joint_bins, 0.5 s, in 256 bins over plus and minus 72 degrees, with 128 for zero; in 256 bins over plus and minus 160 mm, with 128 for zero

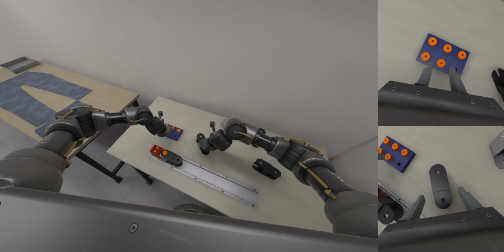R joints 51 19 -73 100 -67 -54 -63, 518 -46 97, 44 23 -87, 46 -89 0, 82. L joints 63 34 -91 93 -50 -43 -54, 584 210 72, 47 -5 -88, -11 -99 0, 40. Torso joints 916. Base. Camera 124 9 745, 61 7 -79, 12 -99 0

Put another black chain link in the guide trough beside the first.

125 126 122 113 153 131 105 190 128 128 128 128 128 128 128 92 128 128 128 128
